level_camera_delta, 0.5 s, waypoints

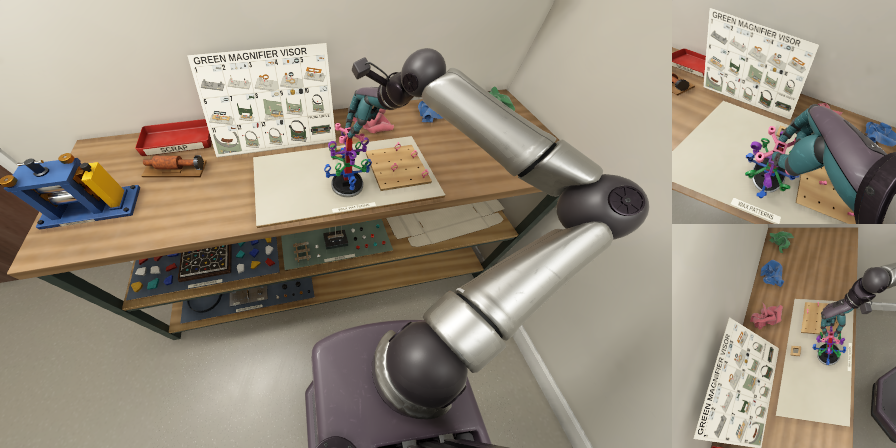R 36 426 591, -40 91 -7, -19 -1 98, 8, tips 16 30 125, 16 61 125, 7 45 64, -10 42 58, -21 41 52. Base. Camera 643, 0 82 57, 100 0 0

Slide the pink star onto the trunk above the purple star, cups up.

R501513499500500500492t500506499i501494499m500500500r500500500l500500500 B500500500
